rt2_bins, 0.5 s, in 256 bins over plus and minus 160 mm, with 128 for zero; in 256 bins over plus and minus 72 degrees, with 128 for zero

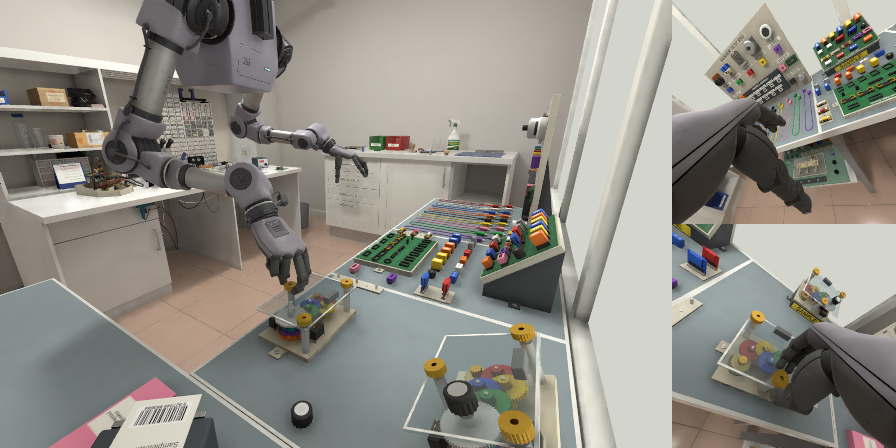R 288 -355 85, -1 -1 -100, 88 -48 0, 28, tips 14 24 123, 22 67 125, 5 68 125, -12 43 55, -28 40 51. L 289 320 189, 24 0 -97, -97 0 -24, 96, tips 15 12 123, 26 -105 124, 5 -106 125, -16 -106 122, -40 -102 103. Base. Camera 504 -867 391, -22 92 -31, 97 22 -1

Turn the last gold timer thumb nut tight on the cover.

0 127 128 128 128 128 229 178 129 128 129 128 129 128 128 128 128 128 126 135 128 126 134 128 128 128 128 128 128 0 128 128 128 128 128 128 128 128 128 128 128 128 128 128 128 128 128 128
